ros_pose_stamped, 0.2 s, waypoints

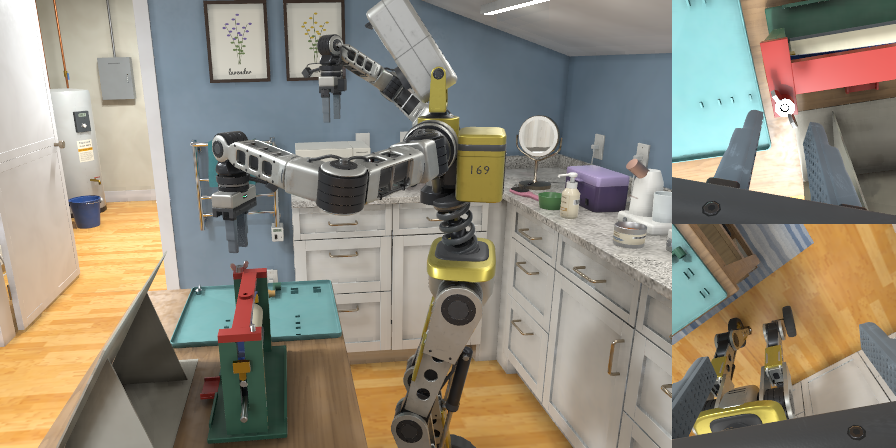R 380 -238 482, 0 0 -100, 0 -100 0, 110. L 427 383 271, 0 1 -100, 4 100 1, 33. Base. Camera -62 1388 635, 25 -93 -28, -97 -25 -2
right_pose: {position: {x: 0.3803, y: -0.2377, z: 0.4823}, orientation: {x: -1.000, y: 0.000, z: 0.000, w: 0.000}}
right_gripper: {position: 0.1100}
left_pose: {position: {x: 0.4269, y: 0.3829, z: 0.2710}, orientation: {x: 0.020, y: 1.000, z: 0.003, w: 0.000}}
left_gripper: {position: 0.0327}
base: {forward: 0.0000, left: 0.0000, turn_left: 0.000}

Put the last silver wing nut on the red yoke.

right_pose: {position: {x: 0.3804, y: -0.2378, z: 0.4815}, orientation: {x: -1.000, y: 0.000, z: 0.000, w: 0.000}}
left_pose: {position: {x: 0.4269, y: 0.3829, z: 0.2810}, orientation: {x: 0.020, y: 1.000, z: 0.003, w: 0.000}}
base: {forward: -0.0001, left: 0.0000, turn_left: 0.000}
